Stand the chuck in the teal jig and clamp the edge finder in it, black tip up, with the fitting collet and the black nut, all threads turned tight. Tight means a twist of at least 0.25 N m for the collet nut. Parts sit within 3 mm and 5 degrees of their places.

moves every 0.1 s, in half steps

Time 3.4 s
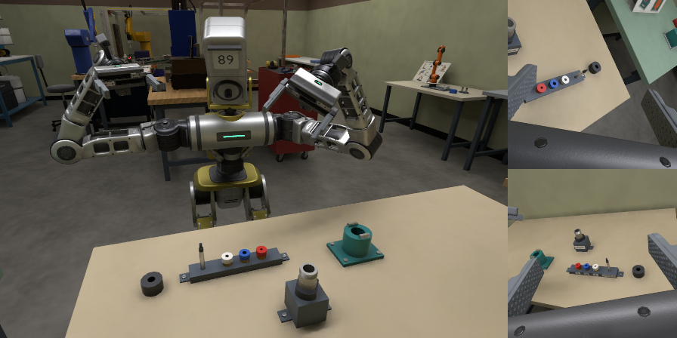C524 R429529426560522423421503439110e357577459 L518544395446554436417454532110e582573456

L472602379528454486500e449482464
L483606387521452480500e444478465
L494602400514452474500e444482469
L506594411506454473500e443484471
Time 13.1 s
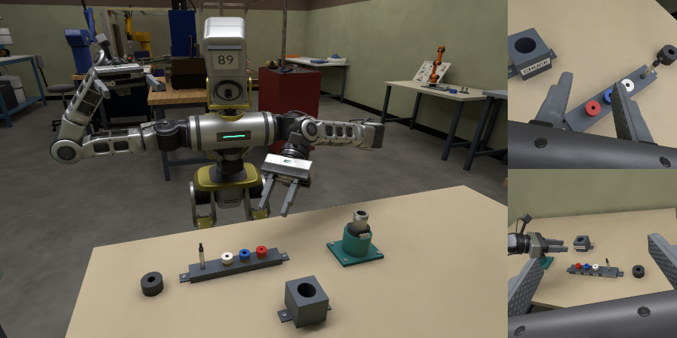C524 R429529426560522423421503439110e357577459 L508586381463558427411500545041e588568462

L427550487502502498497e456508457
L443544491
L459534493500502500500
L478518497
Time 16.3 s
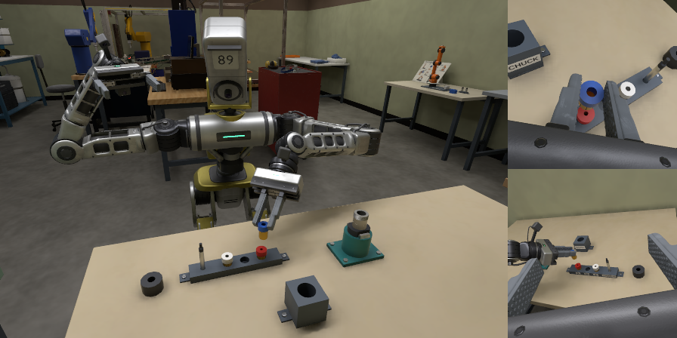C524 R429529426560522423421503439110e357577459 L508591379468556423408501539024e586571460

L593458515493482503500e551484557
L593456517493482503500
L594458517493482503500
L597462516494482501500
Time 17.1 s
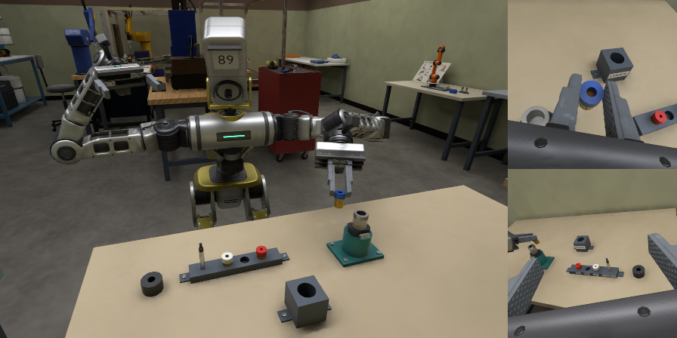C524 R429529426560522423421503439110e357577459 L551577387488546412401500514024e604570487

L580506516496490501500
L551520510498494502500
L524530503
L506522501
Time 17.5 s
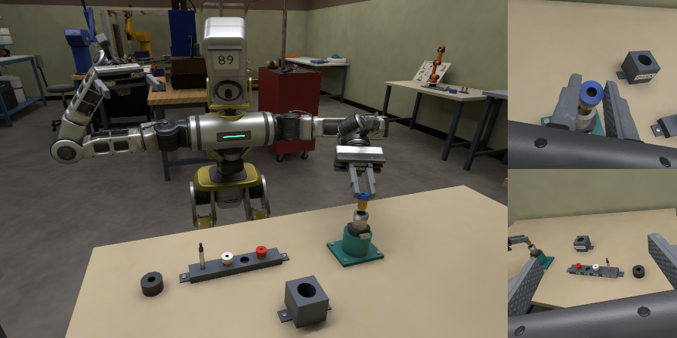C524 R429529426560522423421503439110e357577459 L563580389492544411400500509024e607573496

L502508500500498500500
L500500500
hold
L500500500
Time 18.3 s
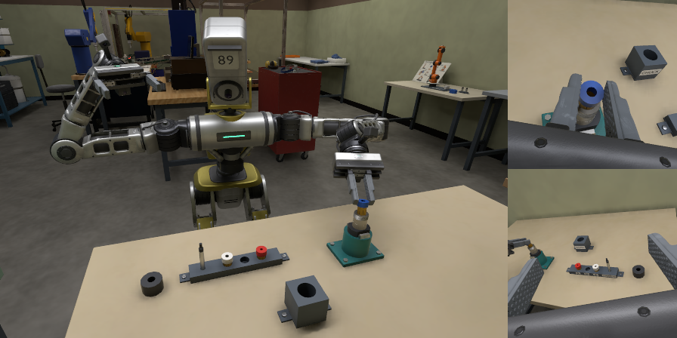C524 R429529426560522423421503439110e357577459 L563584389493545411400500508024e607574496

L500504500508500500500
L501504494519500498500
L500504492523500497500
L499504494521500499500
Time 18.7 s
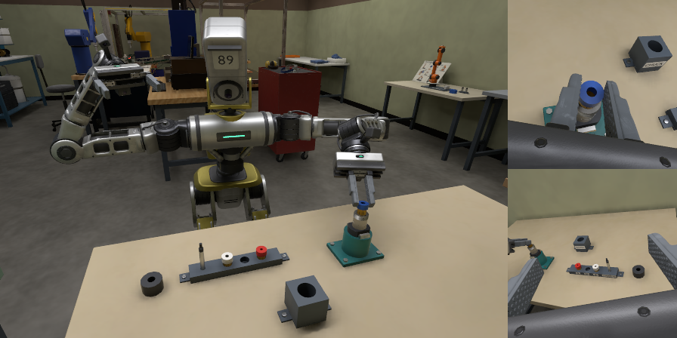C524 R429529426560522423421503439110e357577459 L563585388493555416400500508024e606572493

L499504496513500499500
hold
hold
L500508500
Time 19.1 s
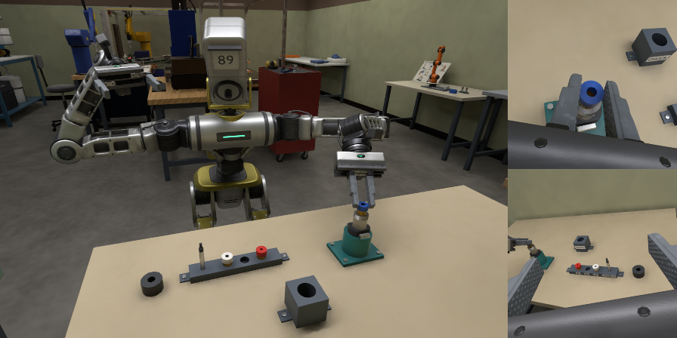C524 R429529426560522423421503439110e357577459 L562586388494559420400501508024e605571490

L500516500
L500518500
L500512500500500500510
hold
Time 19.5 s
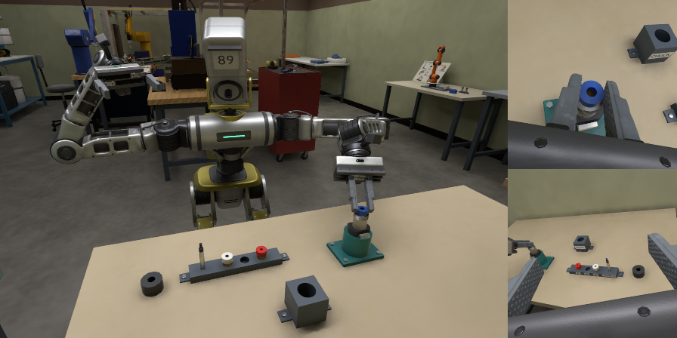C524 R429529426560522423421503439110e357577459 L562589388494559420400501508033e605572491

hold
hold
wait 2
L501476506
L495454511
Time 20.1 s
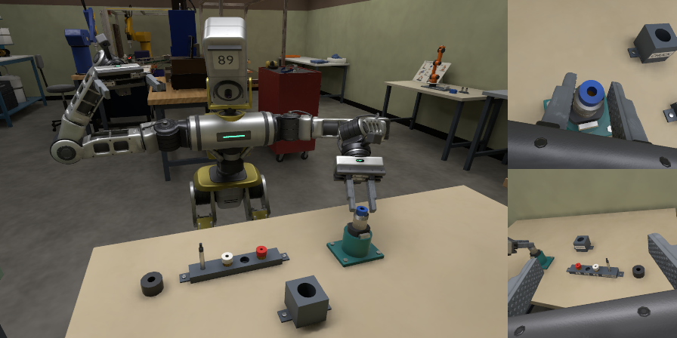C524 R429529426560522423421503439110e357577459 L562587389494559420400500508034e605572491

L472450508500502500500
L441462499500504500500e485474466
L419484488498506500500e477476450
L406504481498506500500
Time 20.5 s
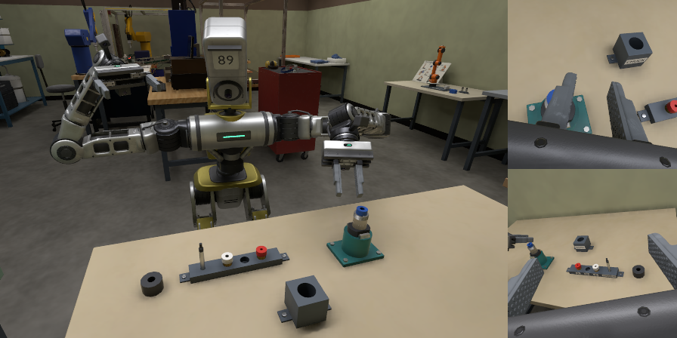C524 R429529426560522423421503439110e357577459 L551579388492559420401501511034e602567484

L399516477500506502500
L398516479500506502500
L400514479498506500500
L400514479498506500500e447490435
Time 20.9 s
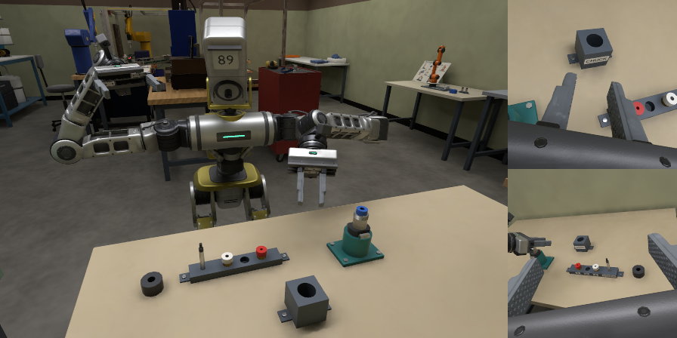C524 R429529426560522423421503439110e357577459 L529582383488558420401500516034e593566469

L401516477500506500500
L399514477500506500500
L398516479498506502500
L400514479498506502500
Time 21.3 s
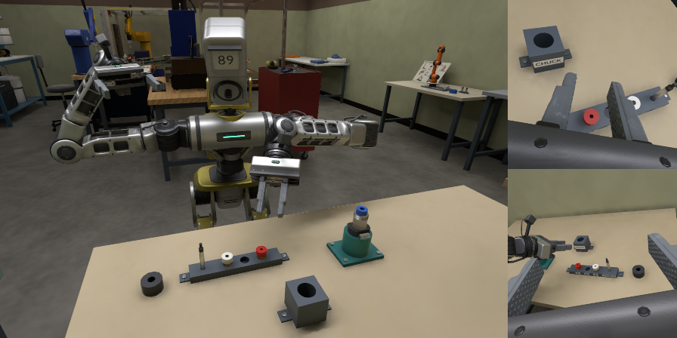C524 R429529426560522423421503439110e357577459 L506586378484558420402500520034e579565455

L402514480498506500500e425498452
L400514479498506500500e423496458
L402514480500508500500e422498464
L410514481500506502500
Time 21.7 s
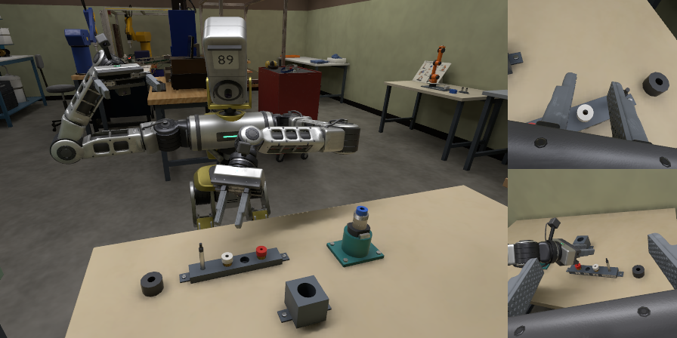C524 R429529426560522423421503439110e357577459 L485589373480558421403501524034e562565445

L427510485498504502500
L447506488498504500500
L473502494
hold
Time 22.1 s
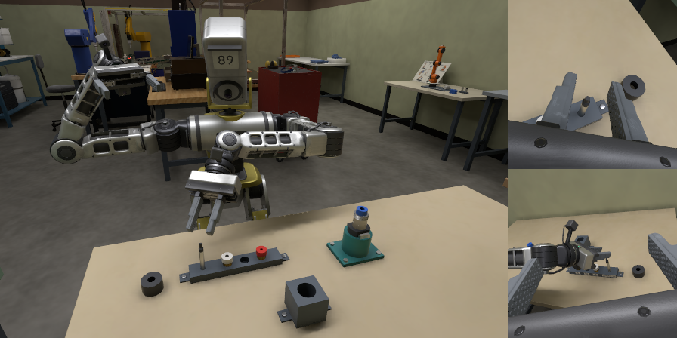C524 R429529426560522423421503439110e357577459 L473591371478557421404501527034e551566441

hold
hold
hold
L499522496500500500497
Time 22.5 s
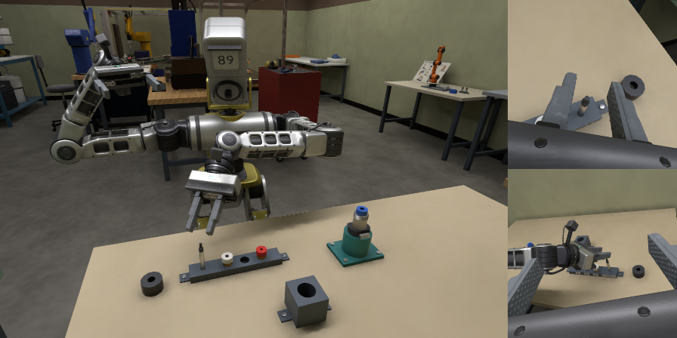C524 R429529426560522423421503439110e357577459 L473591371478557420404501527032e551566441

L500542492500500500493
L498554489
L498554491
L499548496
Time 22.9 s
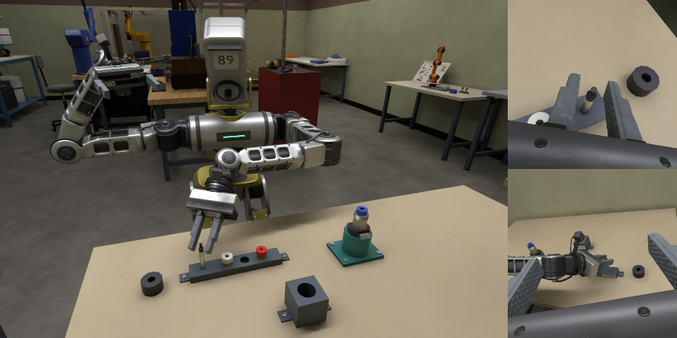C524 R429529426560522423421503439110e357577459 L472603369478557421404501527027e551572441

L500534498
L500518500
hold
hold
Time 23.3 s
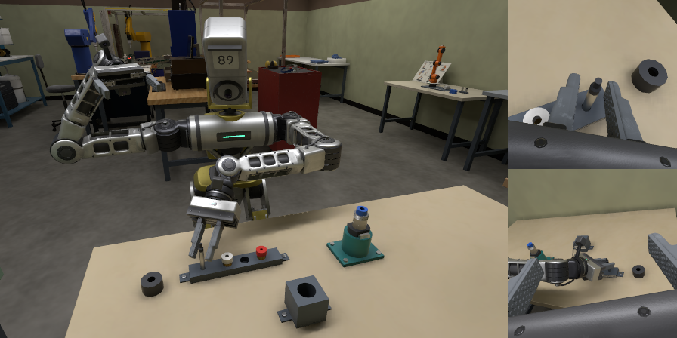C524 R429529426560522423421503439110e357577459 L472606369478557421404500527027e551575440

L500500500500500500473
hold
hold
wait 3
L500476500
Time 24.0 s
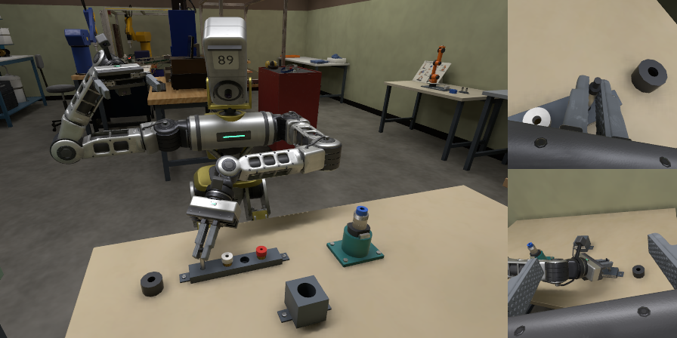C524 R429529426560522423421503439110e357577459 L472606369478557421404500527009e551575440

L504450501
L519434504500498500500e517456508
L539432509498496502500e530460511
L564442515498494502500e551474518
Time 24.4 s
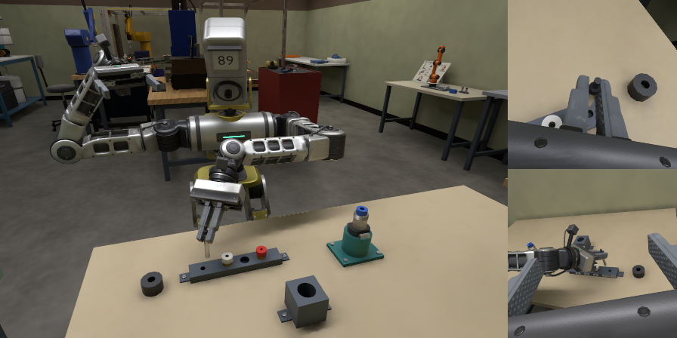C524 R429529426560522423421503439110e357577459 L477593370479556420403500525009e555567442

L586456518496490501500e569478528
L596464520496490501500
L596466520496490499500
L594466519496488499500
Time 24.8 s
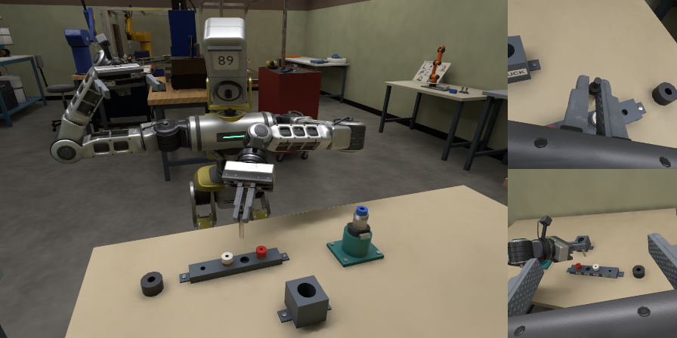C524 R429529426560522423421503439110e357577459 L494585374484554417402500519009e570564449

L594466519496488499500
L596466520496490501500
L596466520496490501500e562492553
L596466520496488499500e557490556
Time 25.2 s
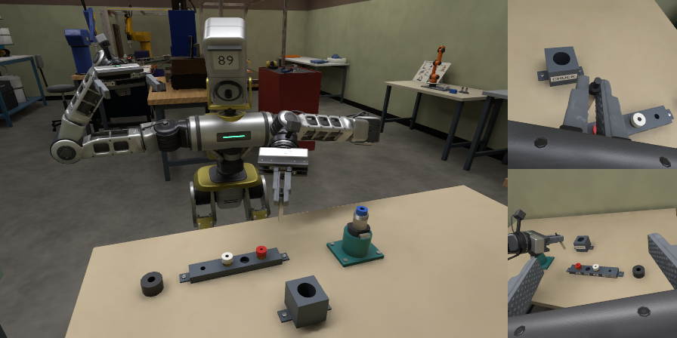C524 R429529426560522423421503439110e357577459 L518577379491550414401501510009e585563460

L596466520496488499500e553496557
L596470520496490501500e550502561
L598474520496490501500e547504564
L598482520496490499500e545510566
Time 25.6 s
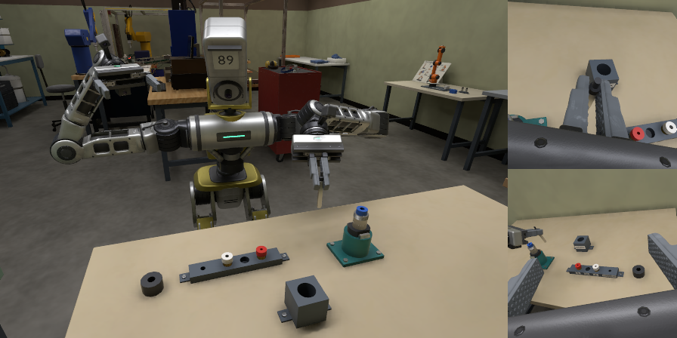C524 R429529426560522423421503439110e357577459 L539570384498547412400501502009e596563474

L598488520496492499500e540516567
L594498521498492502500e536518568
L582506519498494502500e529518562
L553520512498496500500
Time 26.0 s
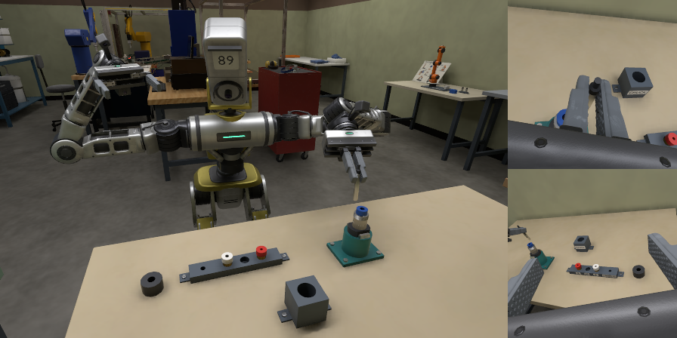C524 R429529426560522423421503439110e357577459 L559569388503545411400500496009e604566488

L526530504
L508522500
L502506500
hold
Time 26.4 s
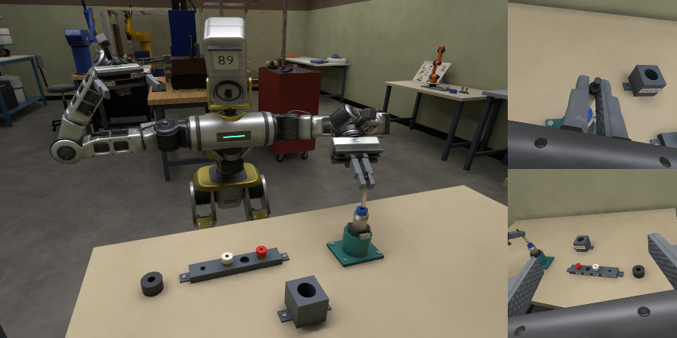C524 R429529426560522423421503439110e357577459 L563574389504545411400501496009e605568491

hold
L500508500
L498514500
L500514502
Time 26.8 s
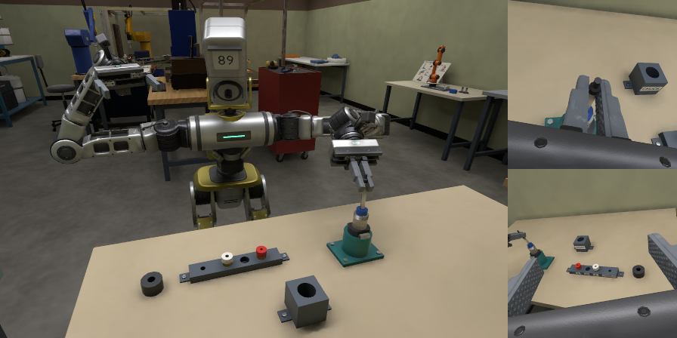C524 R429529426560522423421503439110e357577459 L562576389504545411400501496009e605569491

L500508502502500500500
L500506498510500500500
L500504492516500500500
L500504490518500500500
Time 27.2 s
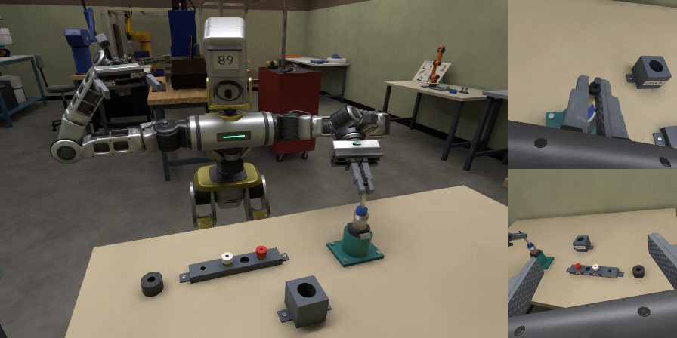C524 R429529426560522423421503439110e357577459 L563577388504552415400501496009e604568489

L502504492514500501500
L501504496508500502500
hold
hold
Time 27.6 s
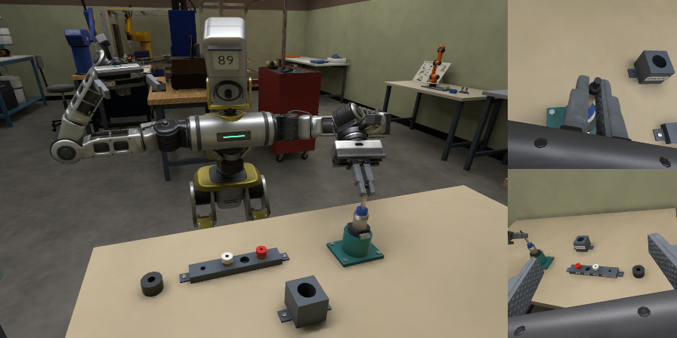C524 R429529426560522423421503439110e357577459 L563578387504557418400500496009e603567487

L498510500
L498522502
L500528500
L500528500
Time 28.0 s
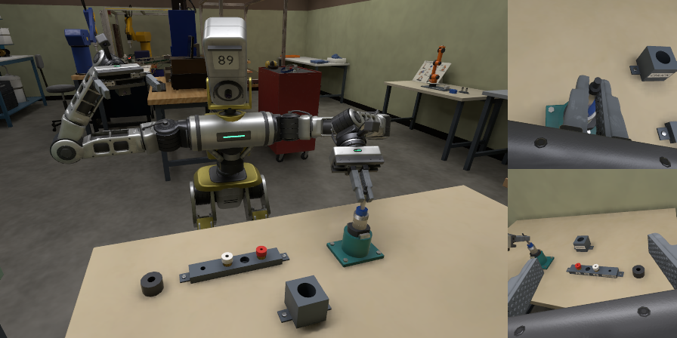C524 R429529426560522423421503439110e357577459 L563582387504557418400500496009e604569487

L500522500
L500518500500500500521
hold
hold
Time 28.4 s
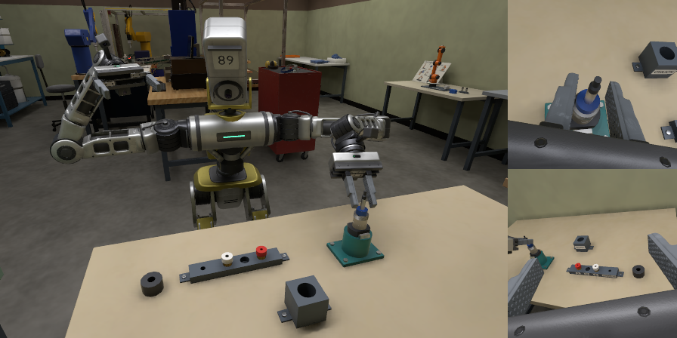C524 R429529426560522423421503439110e357577459 L562585387504557418400500496030e604570488

hold
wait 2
L501474504
L500448508e496474499
L498430510
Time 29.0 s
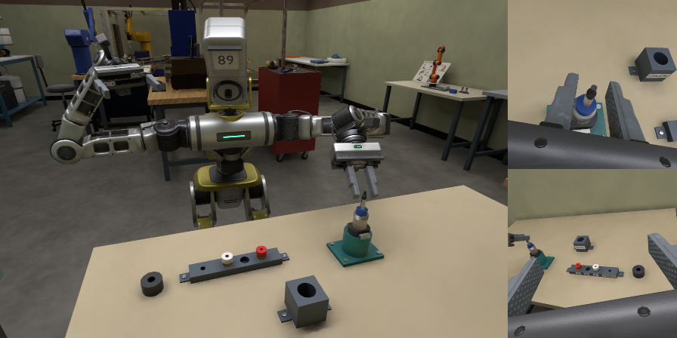C524 R429529426560522423421503439110e357577459 L563578388504557418400500496030e604568488

L490424510500502498503
L463430500500506500500
L431442488500512500506
L410460480500516500500
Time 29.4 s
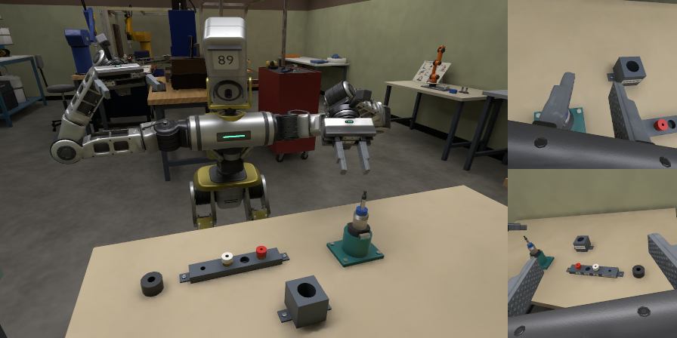C524 R429529426560522423421503439110e357577459 L552563387498557418400501502037e600561482

L401474475500520500505e461472444
L398486473500520500500e459476446
L398494473500520500504e455482445
L397502474500520500500
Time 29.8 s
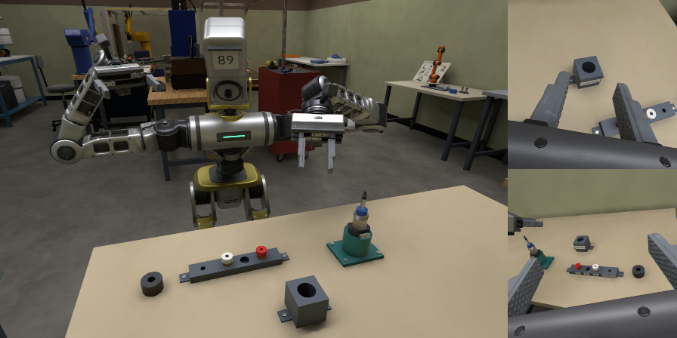C524 R429529426560522423421503439110e357577459 L529561381486557419402500517046e591556469

L397510474500520500504
L397516474500520500500
L399524475500520502504
L401532475498518502500
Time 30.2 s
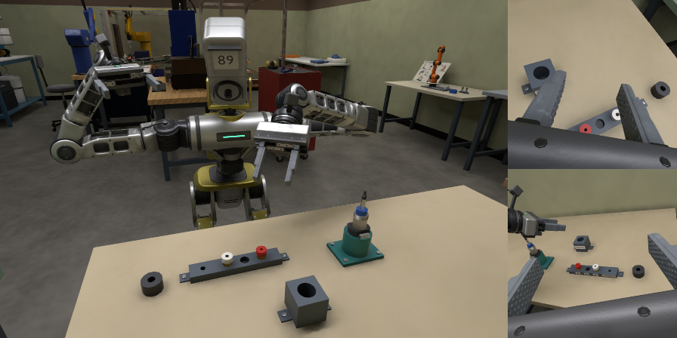C524 R429529426560522423421503439110e357577459 L507565376474557422405500532054e580556458

L403536476498518500504e448508459
L405542476500518500500
L409546477500518500503
L412552480500518502500
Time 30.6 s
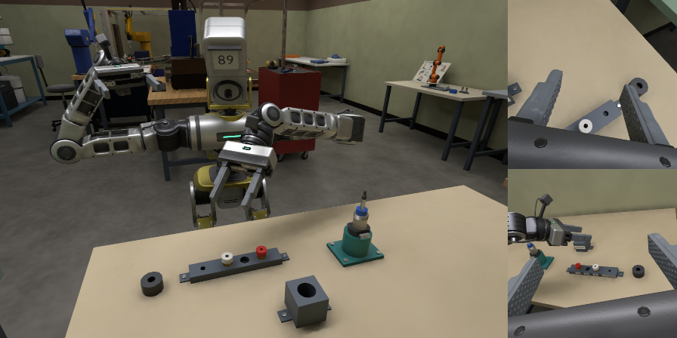C524 R429529426560522423421503439110e357577459 L486575370464557427410500545061e567559449

L414554480500518502503
L416560481498516500500
L418564481498516500504
L420566482500516500500
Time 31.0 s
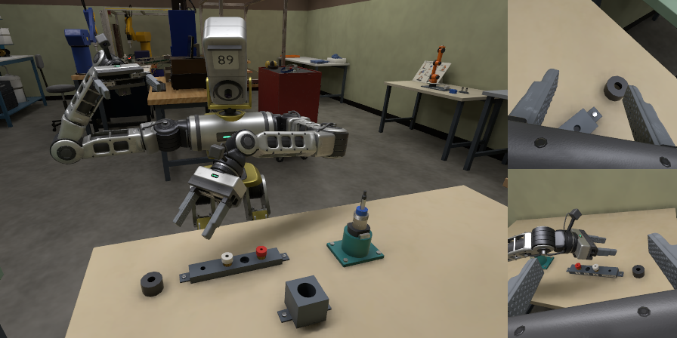C524 R429529426560522423421503439110e357577459 L467588366455557432417500556068e555566442

L424568481500514500500
L428568482500514502500
L434566483500514502504
L447556488500510500500
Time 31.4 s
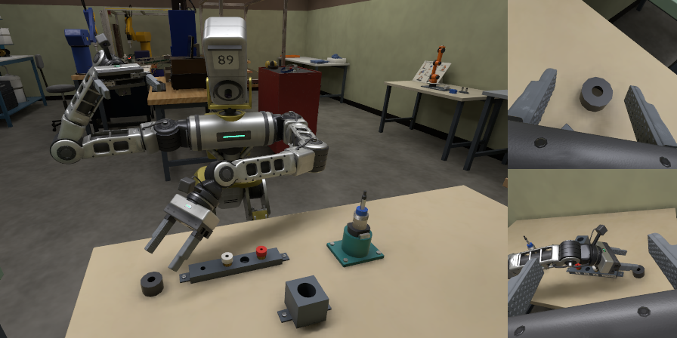C524 R429529426560522423421503439110e357577459 L452603362447557437423500564072e541575439

L463540492498506500500
L481522496
L494508499500502500500
hold
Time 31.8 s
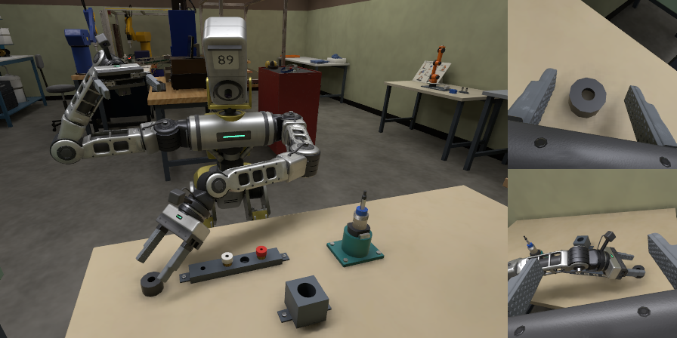C524 R429529426560522423421503439110e357577459 L448607362446557438425500566072e536579439

hold
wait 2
L502500498
hold
hold
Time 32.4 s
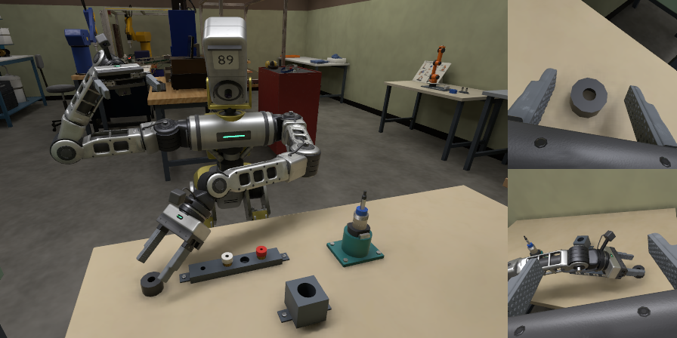C524 R429529426560522423421503439110e357577459 L448607361446557438425500566072e536579439

hold
L494512492500500500490
L489526485500500500488
L490530490
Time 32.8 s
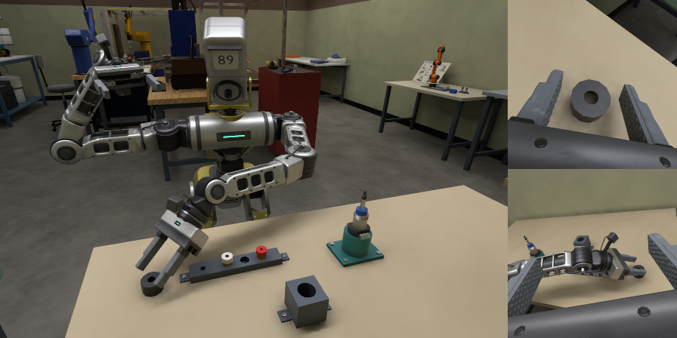C524 R429529426560522423421503439110e357577459 L447611359446557438425500566060e534580439

L495528495
L498526498
L498524500
L500516502
